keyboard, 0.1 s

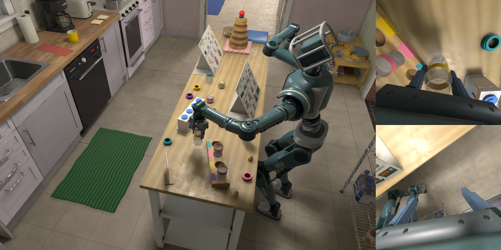R 740 1043 1927, 0 100 0, 56 0 83, 110. L 60 1176 1212, -1 100 1, -71 -1 71, 53. Base. Camera 1297, 0 67 74, 100 0 0

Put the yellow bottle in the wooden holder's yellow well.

L> d5 r3 s23 x6
